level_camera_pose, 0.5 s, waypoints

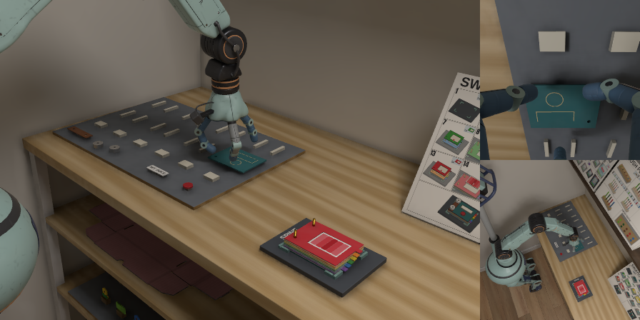R -15 529 1108, 5 100 3, -30 -2 95, 91, tips 0 -36 138, 32 18 138, -77 44 143. Base. Camera 580, 1 44 90, 100 -2 0
R496632527505600503470498595091t500500500i500500500m500500500 B500500500

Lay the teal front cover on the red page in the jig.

R496633528505600504470497595091m499500500
